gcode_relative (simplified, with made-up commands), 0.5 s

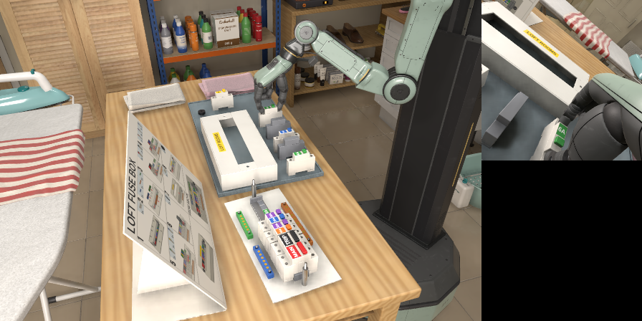R 418 -296 77, 0 0 -100, 92 -38 0, 24, tips 20 26 149, 20 86 150, 8 52 89, -13 48 80. Base. Camera 1196 627 735, -46 -66 -59, -80 60 -5

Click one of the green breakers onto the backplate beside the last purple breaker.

G91 G1 X0.0 Y0.0 Z0.0 A0.0 B0.0 C0.0 S6.1
M100 (thumb) 2.5 29.4 -10.2
M100 (index) 4.3 -29.1 -10.6
M100 (middle) 0.1 -0.3 -6.4
M100 (ring) 0.0 0.1 -5.0
